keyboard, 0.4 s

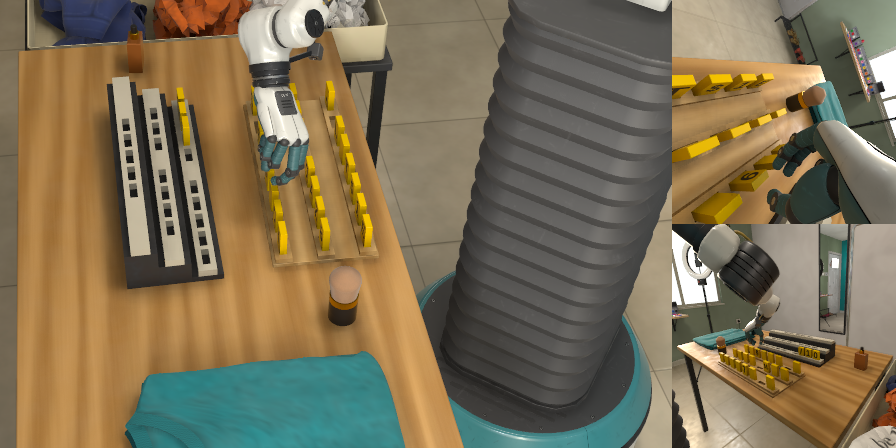R -26 1229 1333, -28 94 -21, 60 0 -80, 21, tips 15 29 124, 24 65 125, 7 65 125, -10 40 66, -22 39 59. Base. Camera 1322, 4 71 70, 100 -6 0

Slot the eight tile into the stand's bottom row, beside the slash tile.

> d60 f3 s57 k4 q44 j3 x1
